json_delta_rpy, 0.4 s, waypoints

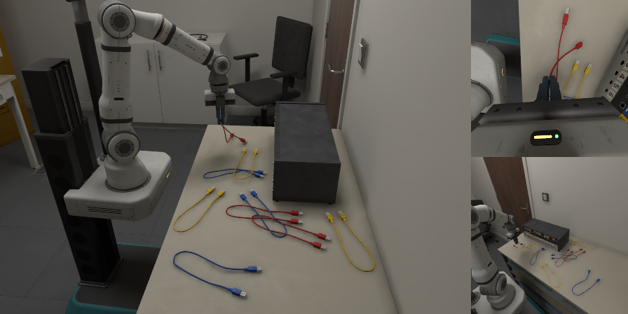R 372 214 135, 1 -1 -100, 97 26 0, 3. Base. Camera 629 -1067 745, -13 85 -51, 99 15 -1

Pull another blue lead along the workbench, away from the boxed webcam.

{"arm": {"position": {"x": 11.0, "y": 62.5, "z": 67.8}, "rotation": {"roll": -23.3, "pitch": -6.0, "yaw": 15.1}, "grip": 0.00}, "base": {"forward": -0.1, "left": 0.0, "turn_left": 0.0}}
